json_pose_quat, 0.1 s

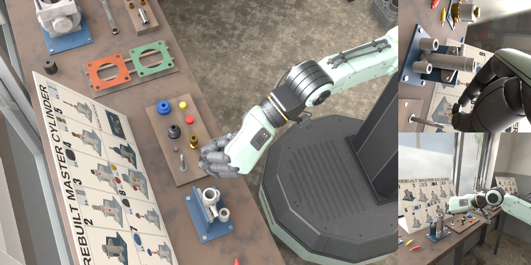R 562 101 122, 70 -38 -61, 49 87 2, 4, tips 20 39 148, 21 71 149, 8 53 79, -13 49 71. Camera 683 504 985, -13 -47 -87, -96 27 -1
{"arm": {"position": [0.562, 0.101, 0.122], "rotation": [0.432, 0.231, 0.866, -0.102], "gripper": 0.004, "thumb": [0.020, 0.039, 0.148], "index": [0.021, 0.071, 0.149], "middle": [0.008, 0.053, 0.079], "ring": [-0.013, 0.049, 0.071]}}

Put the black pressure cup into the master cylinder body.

{"arm": {"position": [0.566, 0.137, 0.144], "rotation": [0.438, 0.161, 0.883, -0.062], "gripper": 0.000, "thumb": [0.020, 0.047, 0.146], "index": [0.022, 0.063, 0.147], "middle": [0.008, 0.053, 0.077], "ring": [-0.013, 0.050, 0.069]}}
